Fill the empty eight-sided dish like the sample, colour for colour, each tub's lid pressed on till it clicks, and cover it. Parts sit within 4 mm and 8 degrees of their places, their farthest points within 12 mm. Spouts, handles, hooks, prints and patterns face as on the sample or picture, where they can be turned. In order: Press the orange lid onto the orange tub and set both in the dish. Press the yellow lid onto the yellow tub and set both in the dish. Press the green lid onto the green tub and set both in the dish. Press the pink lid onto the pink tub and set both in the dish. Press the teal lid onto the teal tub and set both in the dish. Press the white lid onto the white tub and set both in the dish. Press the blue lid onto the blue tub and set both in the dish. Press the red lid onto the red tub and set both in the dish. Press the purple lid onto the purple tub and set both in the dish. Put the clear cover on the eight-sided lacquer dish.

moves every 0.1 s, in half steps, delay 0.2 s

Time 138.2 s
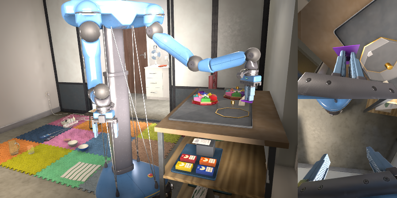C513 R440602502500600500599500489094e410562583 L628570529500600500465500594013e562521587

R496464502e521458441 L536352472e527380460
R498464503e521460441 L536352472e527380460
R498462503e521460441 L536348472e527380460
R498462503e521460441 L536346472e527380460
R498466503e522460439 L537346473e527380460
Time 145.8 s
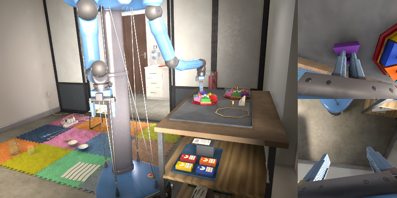C513 R440576502500600500599500489094e409533584 L604594693501600500475500403013e534526656

L500440473499512502500
L502462447499522502500
L505484419500536500500
L508498402500548500500
L507502396498556499500
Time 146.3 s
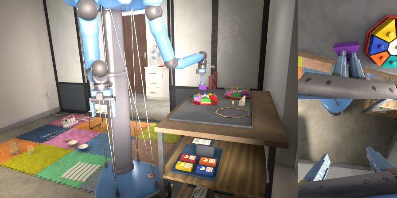C513 R440576502500600500599500489094e410533584 L605578686501600500467500406013e532527652

L507502396497562500500
L506502393499564502500
L508502394500562500500
L506502400498554499500
L505502412497544500500
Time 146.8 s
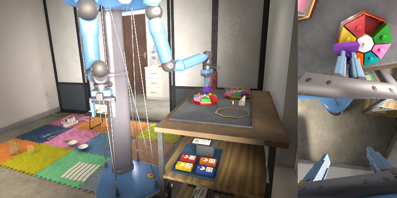C513 R440576502500600500599500489094e410533584 L607577657500600500423500436013e526530642

L505502439497532500500
L502502467497518500500
L501502488498508499500
L500502500
hold
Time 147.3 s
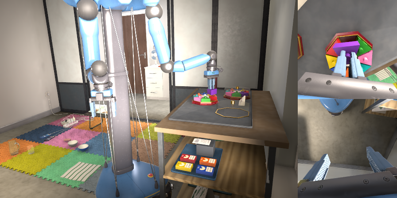C513 R440576502500600500599500489094e409533584 L608577636501600500405500468013e525531637

hold
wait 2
L501504508
L500504510499500502500
L500504507
hold
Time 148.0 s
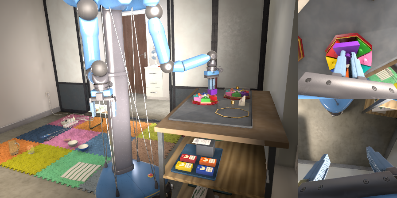C513 R440576502500600500599500489094e409533584 L609577635501600499405501469013e525531637

hold
L498520503
L498540503
L498550503
L498548506
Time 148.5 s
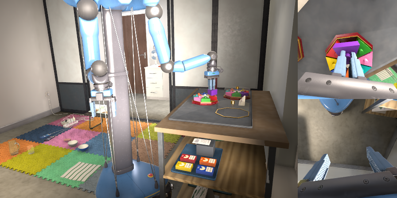C513 R440576502500600500599500489094e410533584 L609579635500600499405500469013e525531637

L498540506
L499532504
L499524504
L499516504500500500515
L499510504
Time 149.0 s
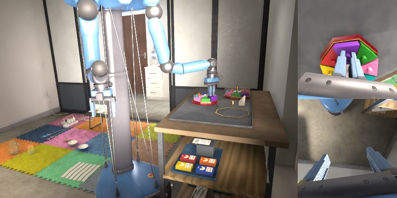C513 R440576502500600500599500489094e410533584 L609590635500600499405500469013e524531637

L499506504
hold
hold
hold
hold
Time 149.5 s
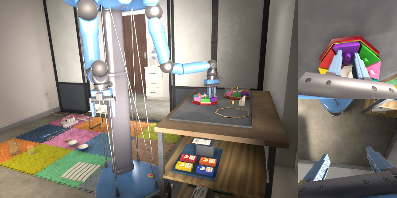C513 R440576502500600500599500489094e410533584 L609593635501600499405500469028e524531636

L498486503500500500512
L500466500
L505444486
L509436467
L515452442
L521472421
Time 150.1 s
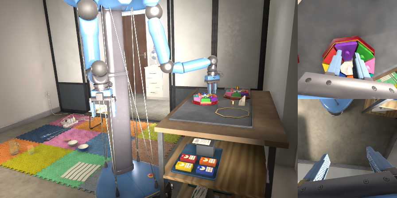C513 R440576502500600500599500489094e409533584 L609583632501600500405501469038e524531636

L526488407
L527500406499500502500
L527502406
L525500405
L528496404
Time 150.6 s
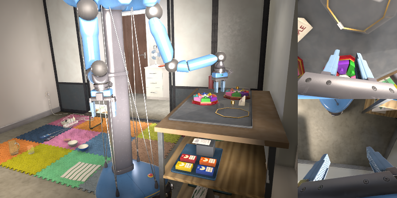C513 R440576502500600500599500489094e409533584 L616578608500600500405500469040e532529631

L534488403498500496500
L534484406498500493500
L533480418496500492500
L529474440494500491500
L526470462
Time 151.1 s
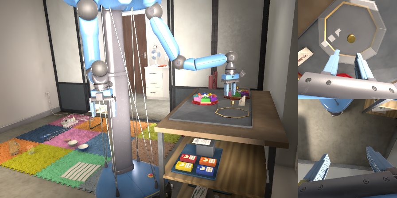C513 R440576502500600500599500489094e410533584 L623577581500600500405501469040e543523620

L521470481
hold
hold
hold
hold
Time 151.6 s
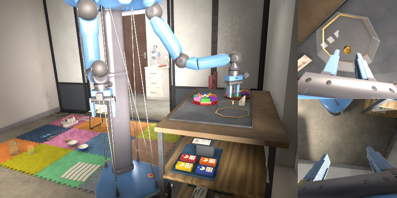C513 R440576502500600500599500489094e409533584 L624578575499600500405500469040e547520615

L522466494
L525474493494500488500
L526490492492500487500
L527500490
L529500491493500485500
L530490490493500485460
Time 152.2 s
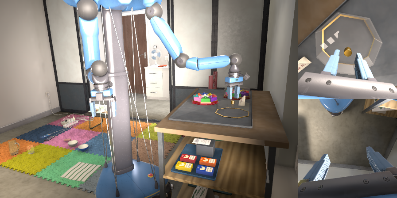C513 R440576502500600500599500489094e409533584 L625582575500600500405500469040e547520616

L528478488
L531466488
hold
hold
hold
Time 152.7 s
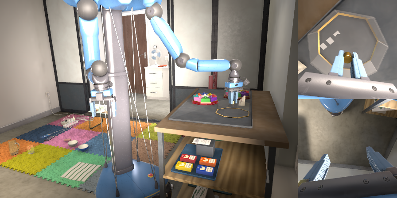C513 R440576502500600500599500489094e409533584 L625588575499600500405499470021e548520615

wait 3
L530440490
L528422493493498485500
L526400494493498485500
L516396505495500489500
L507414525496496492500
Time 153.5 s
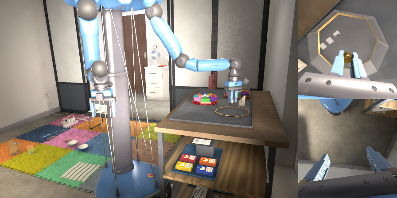C513 R441576502500600500599500489094e409533584 L625585575499600500405500469021e547520616

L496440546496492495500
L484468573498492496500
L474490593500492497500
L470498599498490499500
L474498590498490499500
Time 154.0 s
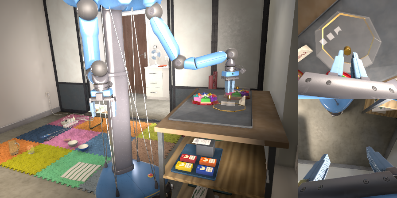C513 R440576502500600500599500489094e409533584 L621572585499600500406499465018e542524621

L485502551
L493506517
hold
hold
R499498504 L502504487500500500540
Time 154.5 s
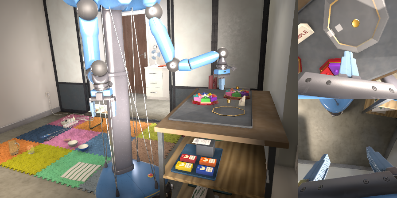C513 R440576503500600500599500489094e410533584 L616571602501600499409500460000e534528628

L508510469
L517520443
L528520424500500497500
L526512430
L520504453498500496500
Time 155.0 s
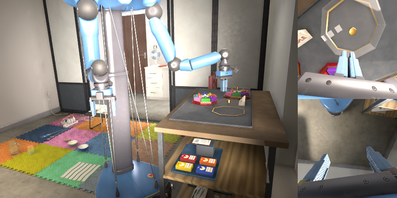C513 R441575503500600500599500489094e410533584 L618574594500600499409500460015e537526625

R496504502 L513496479
L508488496
hold
hold
hold
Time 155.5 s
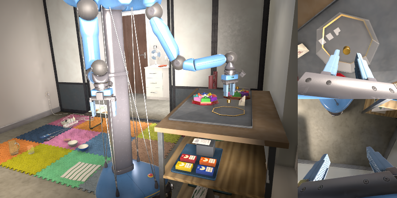C513 R441575502500600500599500489094e410533584 L621578583500600500408500460040e542524620

hold
L512482497
hold
L511482498
hold
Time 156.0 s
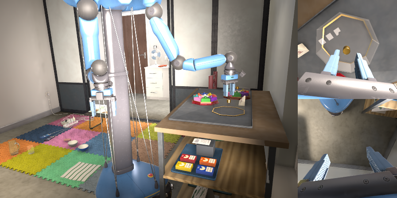C513 R441575502500600500599500489094e410533584 L621578583500600500408500460040e542524620

hold
L512502501
L515520503
L516522502496500492500
L516516499497500490460
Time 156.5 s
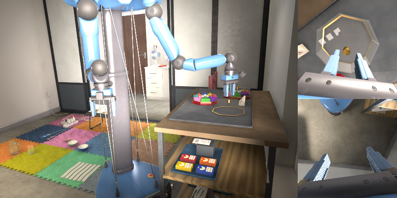C513 R441575502500600500599500489094e410533584 L621578582500600500408500460040e542523620

L514506498
L514492498
L515482496
hold
hold
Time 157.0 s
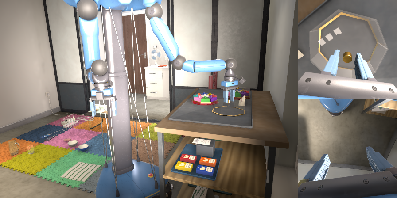C513 R441575502500600500599500489094e410533584 L622588583500600500408500460040e542523620

hold
hold
hold
L517458497
L516440499
L513420502496498492500
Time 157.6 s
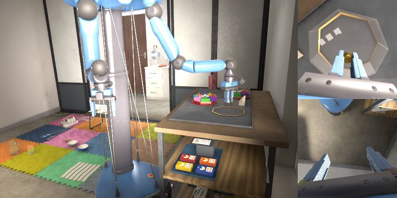C513 R441575502500600500599500489094e410533584 L621588583500600501408500460021e542524620

L506412512498498496500
L496430532498496499500
L488456553498494499500
L478480578500492497500
L472490596500490497500
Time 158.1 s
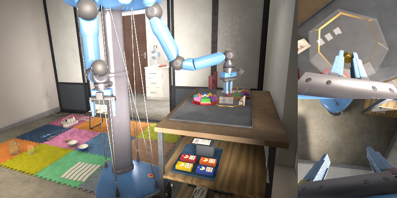C513 R441575502500600500599500489094e410533584 L620574586499600501409499458021e541524621

L468498605500490500500
L464504607499490502500
L464504607500490500500
L464504607502488501500
L465502606502490501500
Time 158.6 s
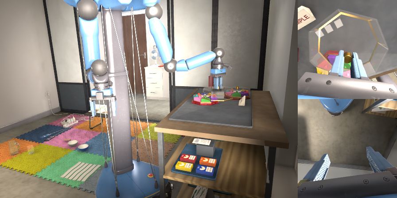C513 R441575503500600500599500489094e410533584 L611571613501600499413500450021e530529631

L468502605500490500500
L468504601500490500500
L472502589500490500500
L480502565500492503500
L488502541500494503500
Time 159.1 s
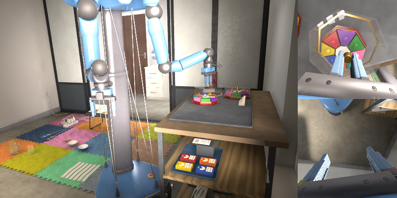C513 R441575502500600500599500489094e410533584 L602572640501600500419501442021e521532637

L495502521
hold
hold
hold
hold
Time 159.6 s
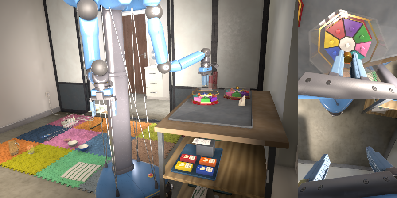C513 R441575502500600500599500489094e410533584 L600572647500600500421500439021e519532638

hold
L498502506
L496502509
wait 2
L500518507500500500500
L500536507
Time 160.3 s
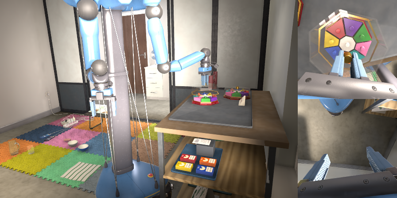C513 R441575502500600500599500489094e410533584 L600572647500600500421500439021e519532638

L498546506
L499548504
L499540504
L499530504
L499522504
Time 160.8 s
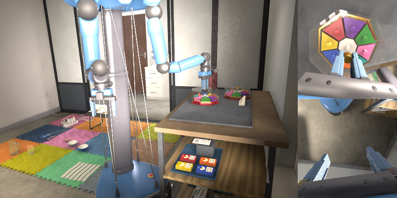C513 R441575502500600500599500489094e410533584 L600581647500600500421500439021e518532638

L498518506500500500519
L498510506
L498504506
L499502504
hold
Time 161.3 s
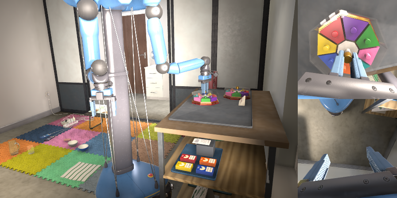C513 R441575502500600500599500489094e410533584 L600586647500600501421501439021e517532638

hold
hold
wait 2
L498478506500500500520
L498452506
L498430506
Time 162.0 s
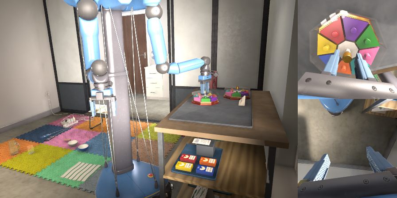C513 R441575502500600500599500489094e410533584 L600586647500600501421501439040e517532638

L501420506
L501426506499500494500
L502444507500500490500
L500472507500500493500
hold
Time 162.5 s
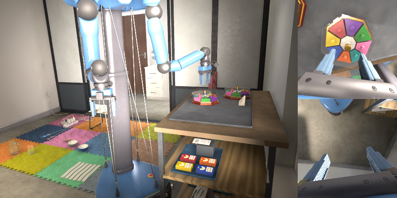C513 R441575502500600500599500489094e410533584 L600570647502600501421502439060e519532638

hold
hold
L501502506
hold
hold
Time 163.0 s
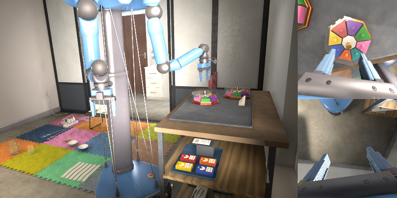C513 R441575502500600500599500489094e410533584 L600564648506600502421506439060e518532638

hold
hold
hold
hold
hold
